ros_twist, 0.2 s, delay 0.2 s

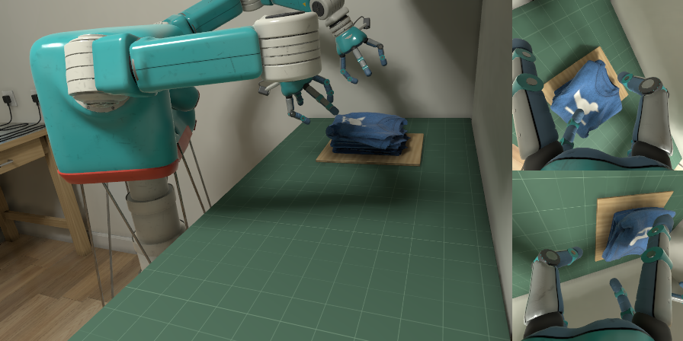R 447 -16 160, 53 13 -84, 79 28 54, 60, tips 0 -37 123, 90 0 114, 0 36 123, -96 0 109. L 617 159 206, 47 -10 -88, 86 -17 48, 72, tips 0 45 124, 96 0 108, 0 -40 123, -96 0 109. Base. Camera 305 -949 393, -2 93 -37, 99 -2 -11

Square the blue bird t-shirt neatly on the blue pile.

right_twist: {linear: {x: 0.057, y: 0.006, z: 0.004}, angular: {x: -0.22, y: 0.08, z: 0.43}}
right_gripper: {position: 0.060}
right_thumb: {thumb_x: 0.000, thumb_y: 0.000, thumb_z: 0.000}
right_index: {index_x: 0.000, index_y: 0.000, index_z: 0.000}
right_middle: {middle_x: 0.000, middle_y: 0.000, middle_z: 0.000}
right_ring: {ring_x: 0.000, ring_y: 0.000, ring_z: 0.000}
left_twist: {linear: {x: 0.016, y: 0.001, z: -0.018}, angular: {x: -0.15, y: 0.17, z: 0.35}}
left_gripper: {position: 0.055}
left_thumb: {thumb_x: 0.000, thumb_y: -0.009, thumb_z: 0.000}
left_index: {index_x: 0.003, index_y: 0.000, index_z: 0.002}
left_middle: {middle_x: 0.000, middle_y: -0.002, middle_z: 0.000}
left_ring: {ring_x: 0.001, ring_y: 0.000, ring_z: -0.006}
cmd_vel: {linear: {x: 0.000, y: 0.000}, angular: {z: 0.00}}
